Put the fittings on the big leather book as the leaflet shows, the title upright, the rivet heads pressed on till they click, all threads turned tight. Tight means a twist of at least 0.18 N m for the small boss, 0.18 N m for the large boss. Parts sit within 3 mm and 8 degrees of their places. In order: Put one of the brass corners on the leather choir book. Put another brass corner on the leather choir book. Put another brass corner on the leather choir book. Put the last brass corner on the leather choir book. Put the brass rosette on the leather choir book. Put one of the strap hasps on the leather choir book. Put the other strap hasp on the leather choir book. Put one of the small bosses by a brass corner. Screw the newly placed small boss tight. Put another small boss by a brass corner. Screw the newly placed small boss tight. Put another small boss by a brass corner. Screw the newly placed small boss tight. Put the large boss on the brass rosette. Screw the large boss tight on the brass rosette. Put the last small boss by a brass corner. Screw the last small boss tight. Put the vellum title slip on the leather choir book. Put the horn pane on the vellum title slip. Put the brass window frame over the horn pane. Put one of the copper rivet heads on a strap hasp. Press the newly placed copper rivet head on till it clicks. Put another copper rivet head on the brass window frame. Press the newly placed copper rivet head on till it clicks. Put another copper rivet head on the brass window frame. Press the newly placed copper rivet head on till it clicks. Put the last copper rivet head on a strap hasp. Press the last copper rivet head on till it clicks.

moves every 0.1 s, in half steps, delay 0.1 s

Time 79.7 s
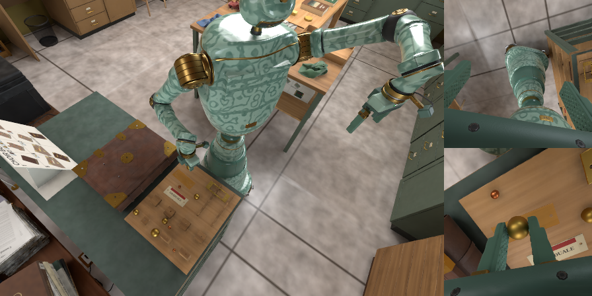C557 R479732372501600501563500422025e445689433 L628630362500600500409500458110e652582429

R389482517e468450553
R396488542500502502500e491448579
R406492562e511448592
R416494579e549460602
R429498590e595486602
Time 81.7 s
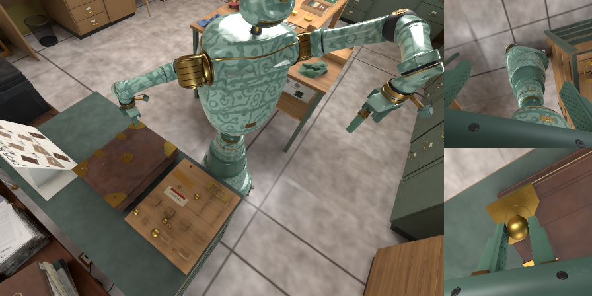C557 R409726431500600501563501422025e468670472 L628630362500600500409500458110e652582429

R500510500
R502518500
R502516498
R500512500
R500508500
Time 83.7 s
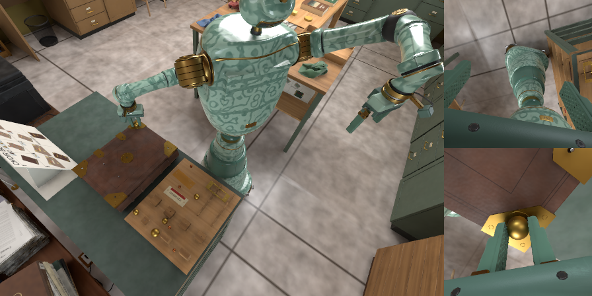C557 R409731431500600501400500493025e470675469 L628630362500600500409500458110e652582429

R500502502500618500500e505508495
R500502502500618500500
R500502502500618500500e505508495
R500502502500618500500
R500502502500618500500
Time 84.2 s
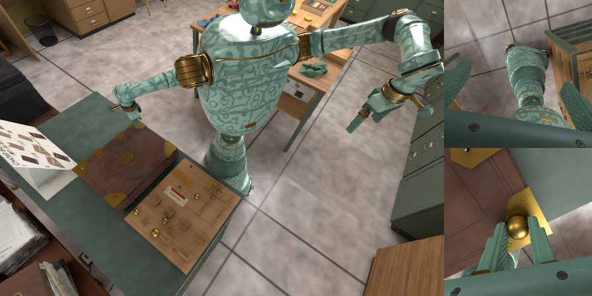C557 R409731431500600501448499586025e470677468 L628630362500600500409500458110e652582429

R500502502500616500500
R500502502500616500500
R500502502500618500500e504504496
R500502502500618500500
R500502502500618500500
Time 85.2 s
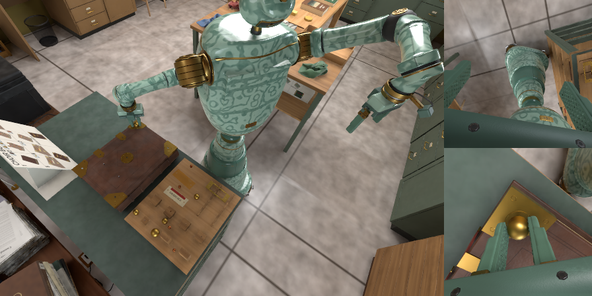C557 R409731431500600501598500520025e470676468 L628630362500600500409500458110e652582429

hold
R500502502500500500510
R500502502500500500508
R500502500500492500500
R500500498500452500500e500504498
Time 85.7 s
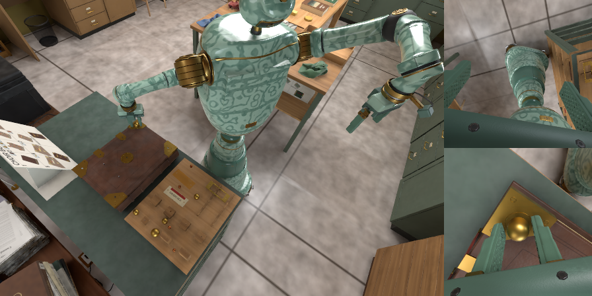C557 R409731431500600501598500521033e470676468 L627630362500600500409500458110e652582429

R500498500500408500500
R500498500500388500500e500496504
R500500500500384500500
R500500500500384500500e500496502
R500500500500384500500
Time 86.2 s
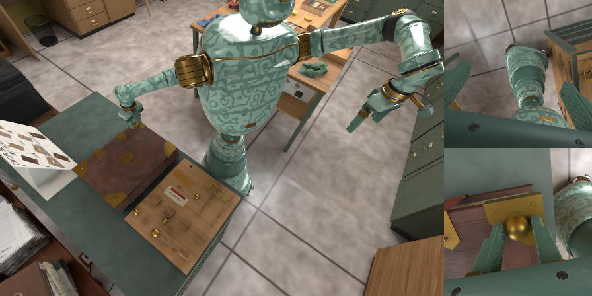C557 R409731431500600502546499589033e470675469 L628630362500600500409500458110e652582429

R500500500500384500500e498496504
R500500500500384500500
R500498500500384500500e498498502
R500498500500384500500
R500500500500384500500e498496502
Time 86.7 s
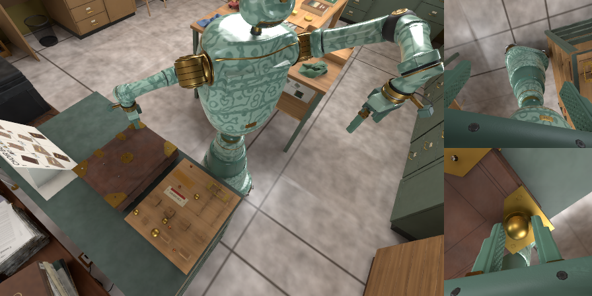C557 R409731431500600501443499582033e469674470 L628630362500600500409500458110e652582429

R500500500500384500500
R500500500500384500500e498498502
R500500502500382500500
R500500500500384500500e498496502
R500498500500384500500
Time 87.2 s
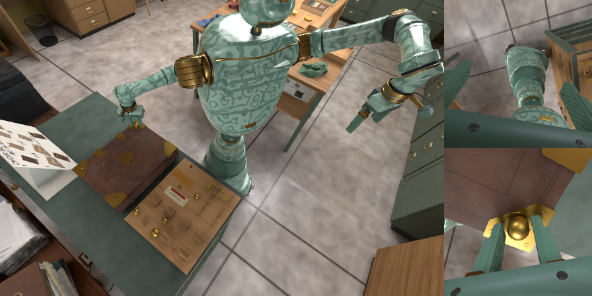C557 R409731431500600501401500487033e468673471 L628630362500600500409500458110e652583429

R500500500500384500500e498498502
R500500502500384500500
R500500500500384500500e500498502
R500498500500384500500
R500500500500384500500e500498502
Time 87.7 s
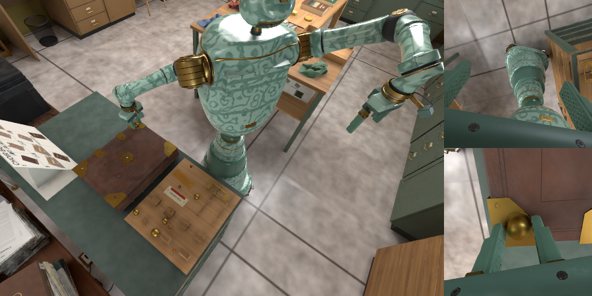C557 R409731431500600501455502411033e467671471 L628630362500600500409500458110e652582429

R500500500500384500500
R500500500498384500500e502498502
R500498502498388500500
R500500500500416500500
R500500500500448500467e500500500
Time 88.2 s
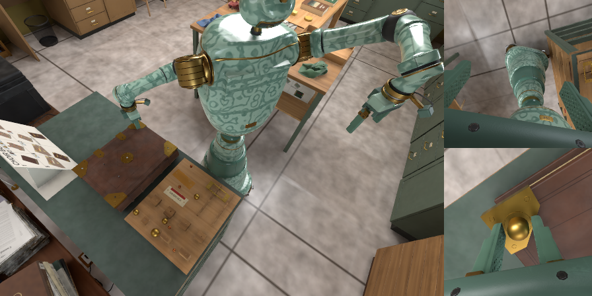C557 R409731431500600502564501423033e467670472 L628630362500600500409500458110e652582429

R500500500500476500500
hold
hold
R500500500500508500500
R500500500500548500500
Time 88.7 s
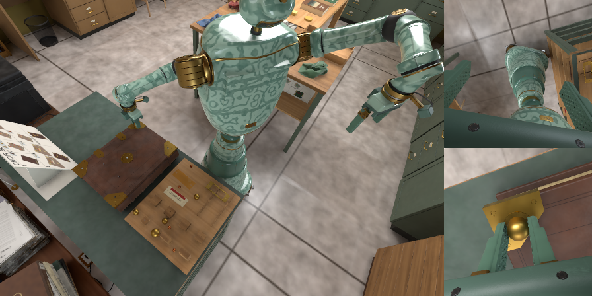C557 R409731431500600502575501434025e467670472 L627630362500600500409500458110e652582429

R500500500500592500500e504504498
R500500500500614500500
R500500500500616500500e504506496
R500500500500616500500
R500500500500616500500e504508496
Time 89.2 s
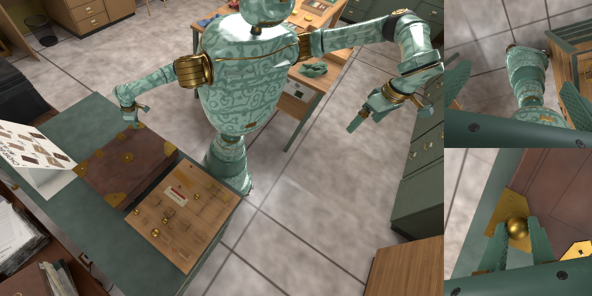C557 R409731431500600501496501400025e467671472 L628630362500600500409500458110e652582429

R500500500500616500500
R500500502500616500500e505508495
R500500502500616500500
R500500502502616500500e502506496
R500500502500616500500
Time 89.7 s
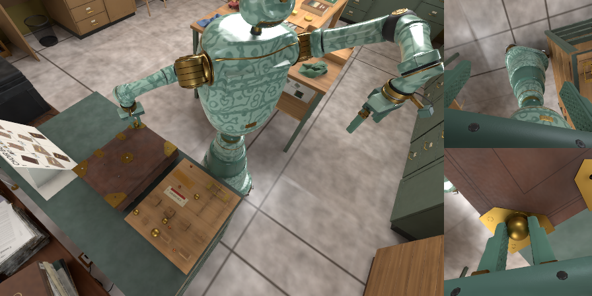C557 R409731431500600501415500447025e468672471 L628630362500600500409500458110e652582429

R500500502500618500500e502506496
R500500502500618500500
R500500502500616500500e503506494
R500500502500616498500
R500500502500616498500e502506496
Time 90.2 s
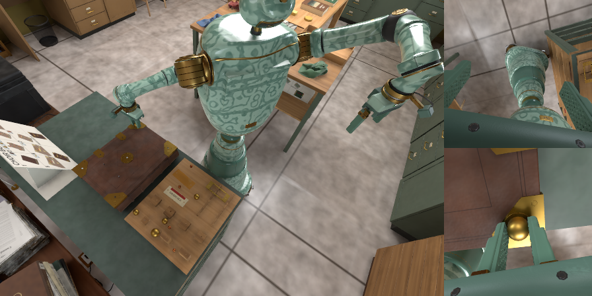C557 R409731431500600501420499560025e469673470 L627630362500600500409500458110e652582429

R502500502500616500500
R502500500500616500500e504508496
R502500500500616500500
R502500500500616500500e503506494
R500500500500616500500
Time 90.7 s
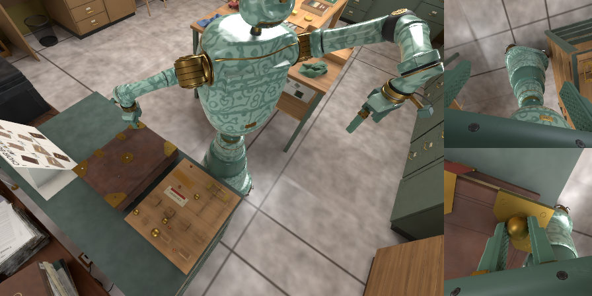C557 R409731431499600502516499599025e469675469 L627630362500600500409500458110e652583429

R500500500500616500500e503506494
R500500500500616500500
R500500500500612500500e504508496
R500500500500584500500
R500500500500552500500
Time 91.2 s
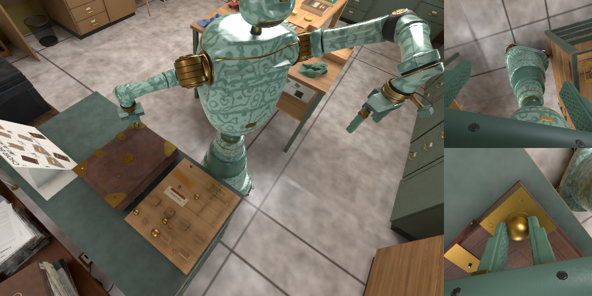C557 R409731431500600502593499536025e470676468 L627630362500600500409500458110e652582429

R500500500500524500500
hold
hold
R500500500500500500510
R500500500500500500508
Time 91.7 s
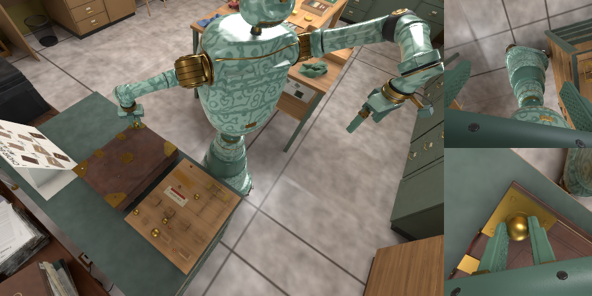C557 R409731431500600502598500520025e470676468 L628630362500600500409500458110e652582429

hold
hold
R500500500500492500500
R500500500500452500500e502500500
R500500500500408500500
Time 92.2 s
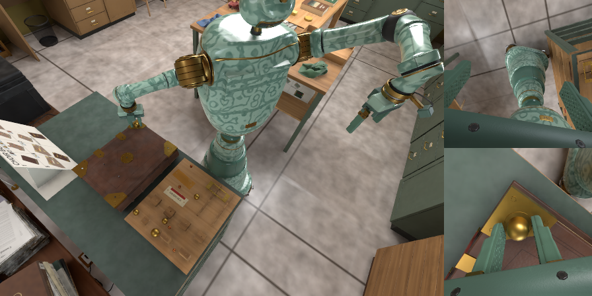C557 R409731431500600502596500527033e470676468 L628630362500600500409500458110e652582429

R500498500498388500500e500496502
R500498502500384500500
R500500500500384500500e498496502
R500500500500384500500
R500500500500384500500e498496504
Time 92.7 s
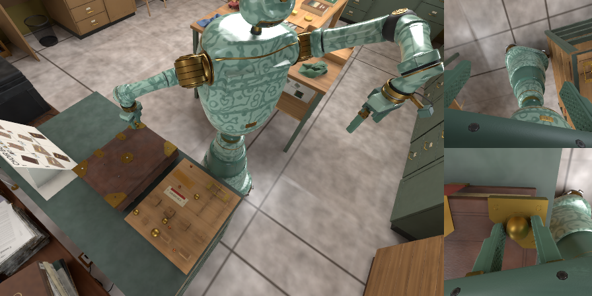C557 R409731431500600501536499593033e470675469 L628630362500600500409500458110e652582429

R500500500500384500500
R500500500500384500500e498498502
R500498500500384500500
R500500500500384500500e498496502
R500500500500384500500
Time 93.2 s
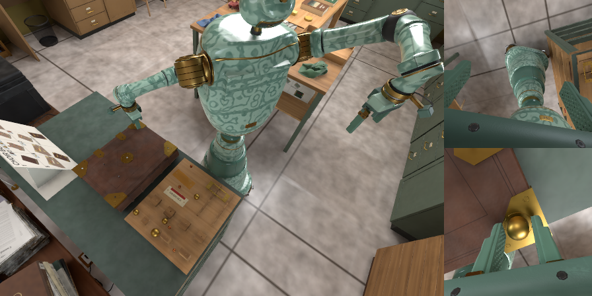C557 R409731431500600501426499568033e469674470 L628630362500600500409500458110e652582429

R500500500500384500500e498498502
R500498502500384500500
R500498500500384500500e498496502
R500500500500384500500
R500500500500384500500e498498502
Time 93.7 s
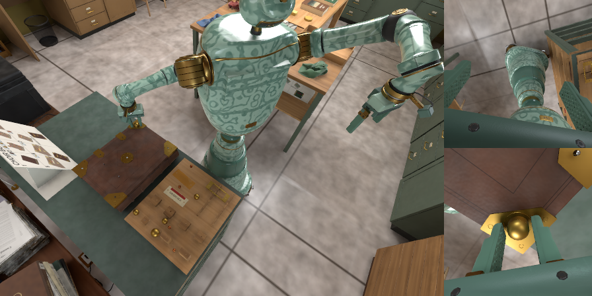C557 R409731431500600501406501466033e468672471 L628630362500600500409500458110e652582429

R500500502500384502500
R500500500500384502500e500496502
R500500500500384500500
R500500500500384500500e498496502
R500500502500384500500
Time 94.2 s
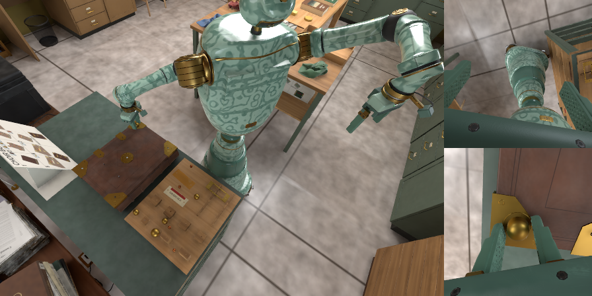C557 R409731431500600501486502401033e467671472 L628630362500600500409500458110e652582429

R500498500500384500500e500498502
R500498500500388500500
R500500500500416500500
R500500500500448500467e500500500
R500500500498476500500
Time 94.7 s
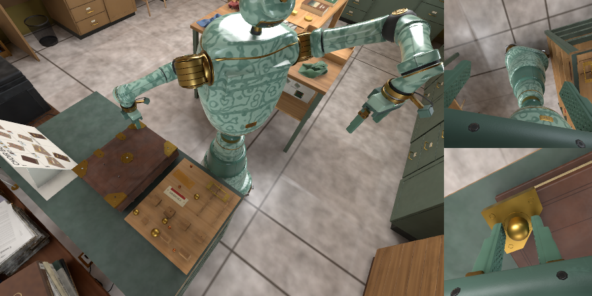C557 R409731431500600502571501429033e467670472 L628630362500600500409500458110e652582429

hold
R500500500500500500500
R500500500500508500500
R500500500500548500500
R500500500500592500500e500504498
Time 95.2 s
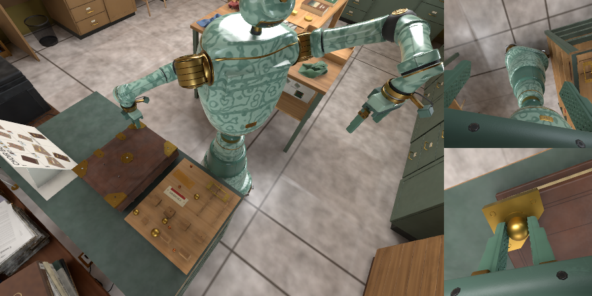C557 R409731431500600501571501429024e467670472 L628630362500600500409500458110e652582429

R500500500500612500500e503508494
R500500500500616500500
R500500500500616500500e502506496
R500500500500616500500
R500500500500616500500e502506496
